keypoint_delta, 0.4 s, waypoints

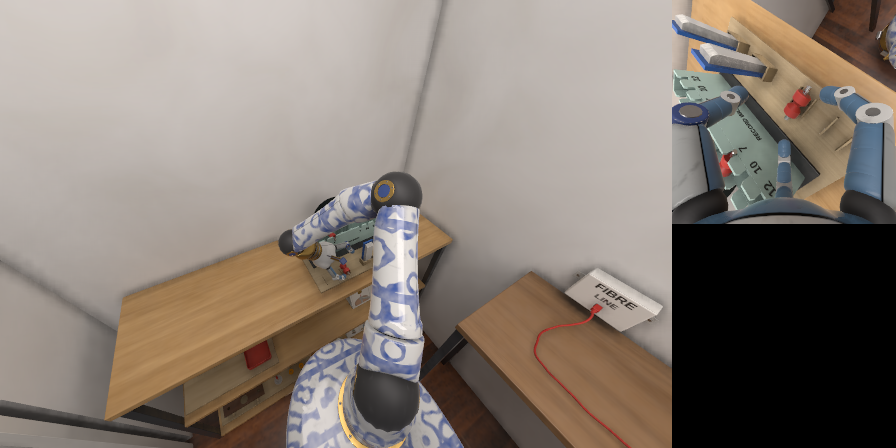R 20 655 504, 57 75 32, -66 66 -37, 89, tips 0 -53 146, 45 26 146, -45 27 146. Base. Camera 1533, 0 68 73, 100 0 0

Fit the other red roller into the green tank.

R528534516502500500495504495i500500500m500500500 B500500500
